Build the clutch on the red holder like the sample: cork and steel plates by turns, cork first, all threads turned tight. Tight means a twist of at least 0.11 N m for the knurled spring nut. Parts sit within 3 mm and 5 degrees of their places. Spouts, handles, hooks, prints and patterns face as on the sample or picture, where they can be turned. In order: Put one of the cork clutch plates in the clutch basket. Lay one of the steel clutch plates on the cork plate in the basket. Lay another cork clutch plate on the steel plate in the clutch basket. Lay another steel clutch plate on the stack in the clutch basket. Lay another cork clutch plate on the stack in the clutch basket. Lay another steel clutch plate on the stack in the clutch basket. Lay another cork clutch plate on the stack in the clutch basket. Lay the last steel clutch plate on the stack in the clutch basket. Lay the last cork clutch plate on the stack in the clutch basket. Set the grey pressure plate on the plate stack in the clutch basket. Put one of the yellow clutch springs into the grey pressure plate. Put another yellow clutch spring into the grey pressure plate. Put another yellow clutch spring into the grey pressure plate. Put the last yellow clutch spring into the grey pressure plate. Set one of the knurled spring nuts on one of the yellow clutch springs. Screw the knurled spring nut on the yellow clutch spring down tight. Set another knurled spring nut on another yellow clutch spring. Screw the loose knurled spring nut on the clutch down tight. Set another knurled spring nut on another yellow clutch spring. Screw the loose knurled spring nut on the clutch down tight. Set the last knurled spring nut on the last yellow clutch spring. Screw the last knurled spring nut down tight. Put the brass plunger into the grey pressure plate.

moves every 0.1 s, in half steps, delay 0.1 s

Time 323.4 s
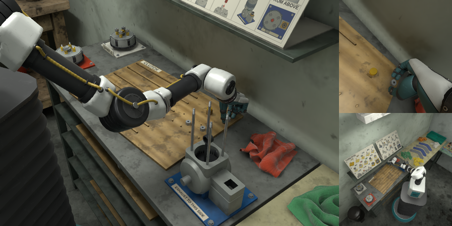C538 R552682479500600500563500578024t515527625i523566625m506566626r490540566l478539560e474623412

Rt500507500i500495500m500494500
Rt500506499i500495500m500494499
Rt500506499i500495500m500494499
Rt500502499i500495500m500499499
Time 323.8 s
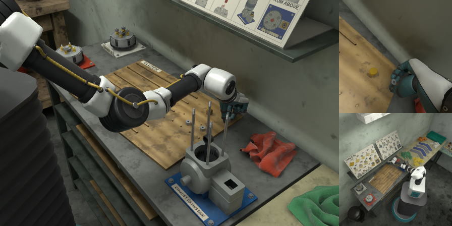C538 R552682479500600500563500578012t515533625i523560626m506560626r490540566l478539560e474623412

Rt500505499i500499500m500498499
Rt500510497i500498499m500496498r500500498l501500498
Rt501512496i499498498m500494497r500500497
Rt501509497m500495498l501500497
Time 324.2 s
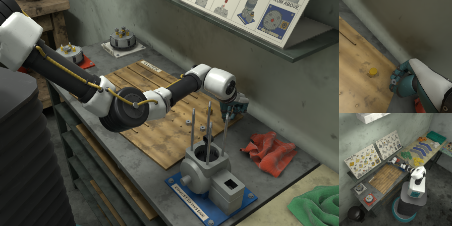C538 R552682479500600500563500578011t515534625i524559626m507560626r490540565l479539559e474623412

Rt501509498i499496499m499494498r500500497
Rt500508498r500500497l501500498
Rl500500498
Rr500500497l500500498
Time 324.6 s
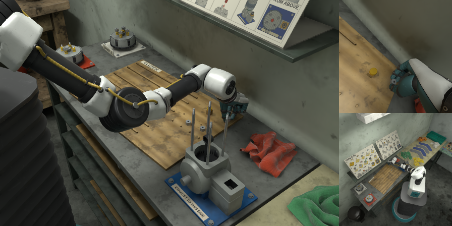C538 R552682479500600500563500578010t515534625i523559626m506559626r490540561l479539556e474623412

hold
R496484499r500501497l500501498
R496464499
R498452499
R498456499r499501499l500501498
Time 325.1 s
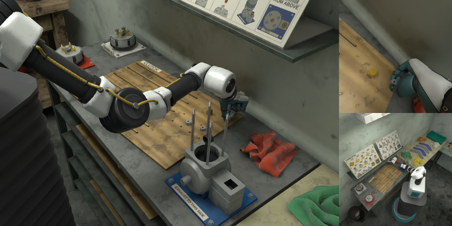C538 R552679479500600500563500578010t515534625i523559626m506559626r491541558l479540553e475622411

R496470499
hold
Rr500502499
hold
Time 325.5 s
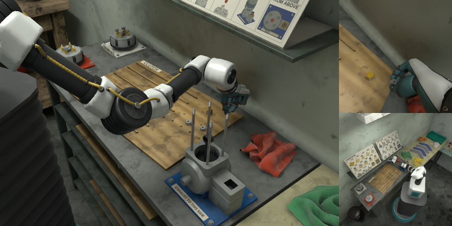C538 R552673479500600500563500578010t515534625i523559626m506559626r490541557l478541551e476621408

hold
B500501503
B501506512
B502512526
R495494503 B503519540
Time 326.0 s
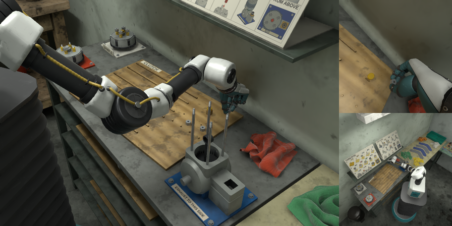C538 R551674482499600500562500578010t515534625i523559626m506559626r490543556l478541551e476621410

B504524551
B504529561
R496496501499500499500 B504532569
B504536576
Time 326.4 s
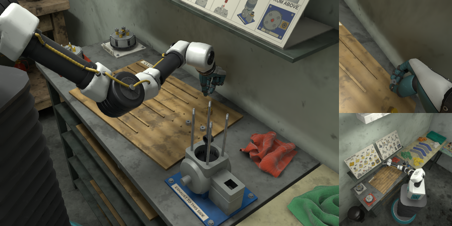C538 R533673511500600500551500586010t515534625i523559626m506559626r490543556l478541551e469621429

B505536578
B505537579
B504536577
B504533571
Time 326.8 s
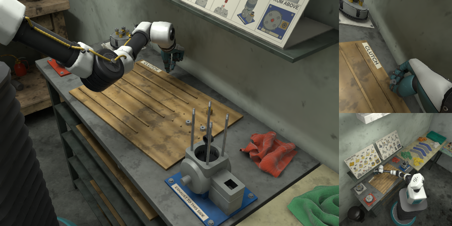C538 R496673552500600500530500595010t515534625i523559626m506559626r490543556l478541551e452621458

B504529564
R502496495 B504525554
B503520542
B502514530
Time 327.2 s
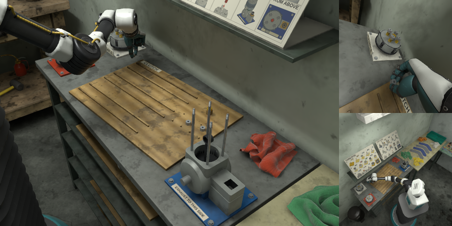C538 R459673579501600499512500599010t515534625i523559626m506559626r490543556l478541551e433621478

B501507516
hold
hold
hold
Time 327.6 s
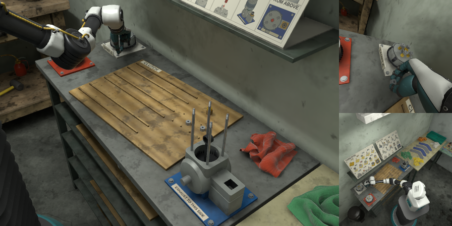C538 R447673586500600500506500600010t515534625i523559626m506559626r490543556l478541551e427620484

hold
hold
hold
hold
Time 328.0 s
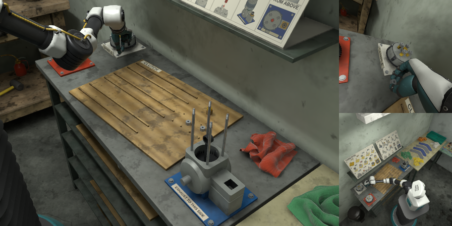C538 R448673586500600500506500600010t515534625i523559626m506559626r490543556l478541551e427621484

hold
hold
hold
R482484496500488500500
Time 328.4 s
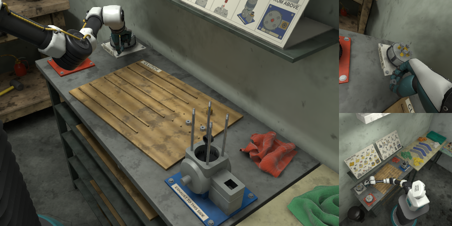C538 R447674586500600500506500600010t515534625i523559626m506559626r490543556l478541551e427621484

R468472496500474500500
R459464495500464500500
R457464493500460500500i499495498
R455462494500460500500
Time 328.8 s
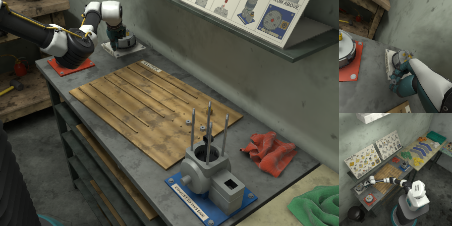C538 R440668585501600500484500599010t515534625i523559626m506559626r490543556l478541551e430618483

R453462496500460500500t500509497
R455464496500460500500t500511497i499495498m500494498l500501500
R455466496501460502500t500509498i499496499m500495498
R453472496501460502500
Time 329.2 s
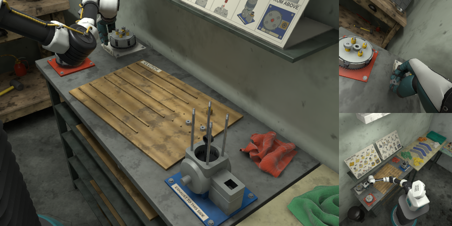C538 R432662585501600500459500591010t515534625i523558625m506559626r490543556l478542551e431617484

R453478494500460500500
R453486494500460500500t501509497
R453492494498460501500
R453496496498460501500
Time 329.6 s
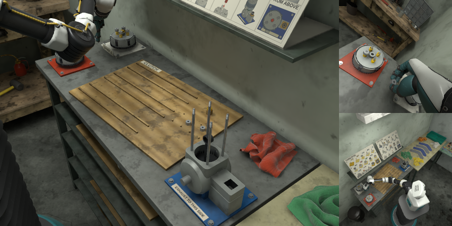C538 R423659584501600500435500576010t514534625i523559625m506559626r490543556l478542551e429616488

R453496496500460500500
R455496496501460502500
R455496494500460500500
R455496494500460500500
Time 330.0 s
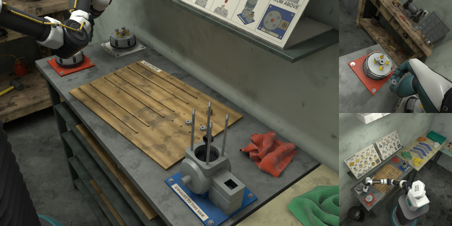C538 R413659583500600500414500551010t515534624i523559625m506559626r490543556l478542551e421617496

R453496494500458500500
R455496496500460500500
R453496494500460500500
R455496494500460500500
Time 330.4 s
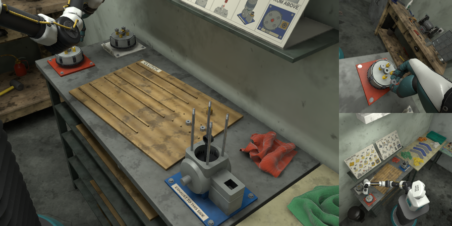C538 R403659583500600500403500524010t515534624i523559625m506559626r490543556l478542551e413617502

R455496494500460500500
R455496494500460500500
R455496494499460498500
R455494494499460498500
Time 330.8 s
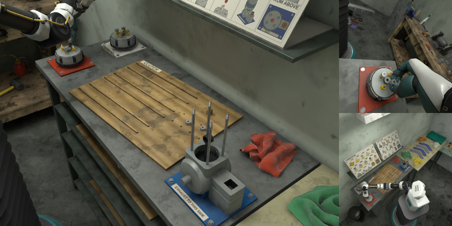C538 R395659582500600500400500499010t515534624i523559625m506559626r490543556l478542551e406616508

R457496495500464500500
R465500495500472500500
R478506496500482500500
R491504496500492500500
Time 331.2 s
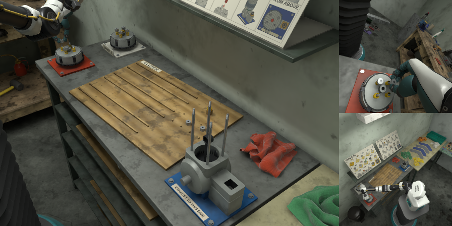C538 R388659582500600500403500476010t515534624i523559625m506559626r490543556l478542551e396613513

hold
hold
R499496496
hold
R499500496
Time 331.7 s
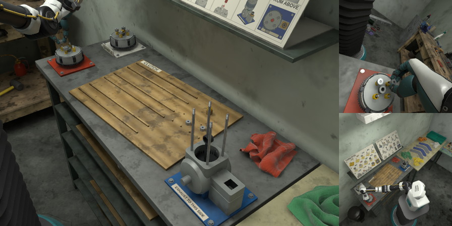C538 R387660582500600500404500474010t515534624i523559625m506559626r490543556l478542551e395612514

R501504496
R501508496
R499508496
R497506497
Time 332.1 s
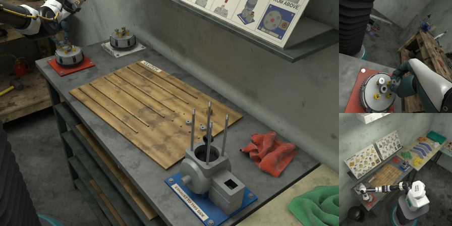C538 R388662581500600500404500474010t515534624i523559625m506559626r490543556l478542551e395613514

R497504497
R497502497
hold
hold
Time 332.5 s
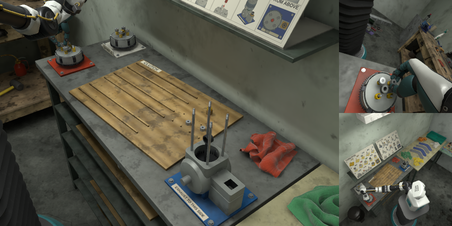C538 R388663581500600500404500474010t515534625i523559625m506559626r490543556l478542551e395613514

R499498498500534500500t502509498
R499498498500570500500
R501498496502592499500
R499498496500602500500t501510497i499494498m500495498
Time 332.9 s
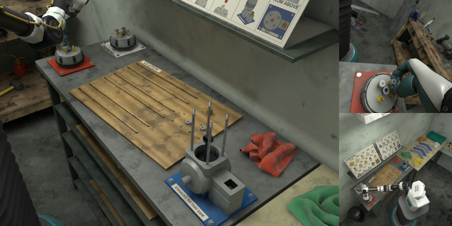C538 R388663581500600500400500504010t516534625i523559625m506559625r490543556l478542551e399618508

R499498496500608500500t501512496i499493497m500494497
R499498496500612500500
R499498498502612499500
R498498499502612499500t501511497
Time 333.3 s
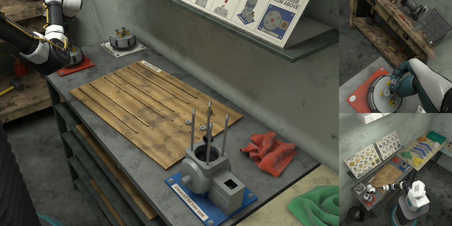C538 R388664581500600499438501579009t515535624i524559625m506559625r490543556l478542551e406633487

R498496499502610499500
R499496498502610499500
R500498500500612500500
R500498500499614498500t501510497i499494498m500495498
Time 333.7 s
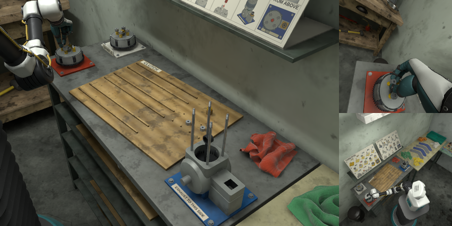C538 R387663581499600500502500600009t515535625i524559625m506559625r490543556l478542551e395639481

R499496498499616498500t501509498i499495499
R501496498499616498500t501510497
R502498499499616498500t501509497
R501498498499616498500
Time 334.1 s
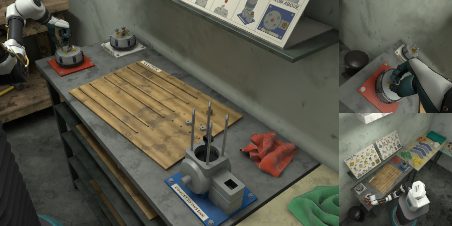C538 R387663581499600500575501567009t515534625i524559625m506559625r490543556l478542551e374640486

R499496498499616498500m500496499
R499496498499616498500t501511497
R501496498499608498500t501513496i499495498
R501496496499570498500t502513496m500495498
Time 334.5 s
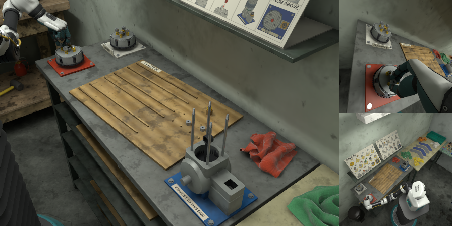C538 R387663581500600500600500490009t515534625i524558625m507558626r490543556l478542551e365629502

hold
R501496496500504500500
hold
hold
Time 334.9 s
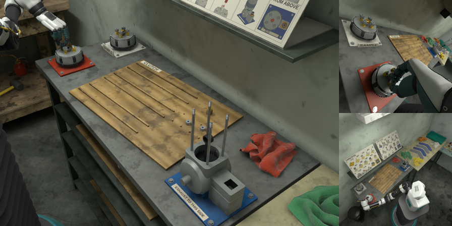C538 R387663581501600500595499469009t515534625i524558625m507558625r490543556l478542551e363622509

Rt501510497i499496498m499496498
Rt500503499i500499499m500499499
Rt500499500i500501500m500501500
Rt500497500i500503500m501504500
Rt500496500i500505500m500505500
hold
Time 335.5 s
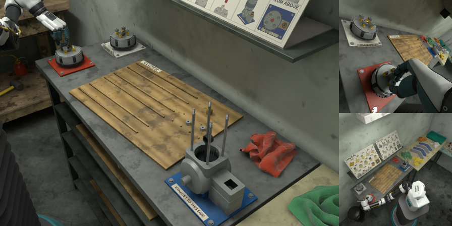C538 R387663581501600500595499470013t516531625i524559625m507559625r490543556l478542551e363622509

Ri500502500
Rm500502500r500500501l500500501
hold
R499498498501496502500
R499496498501490502500m500502501
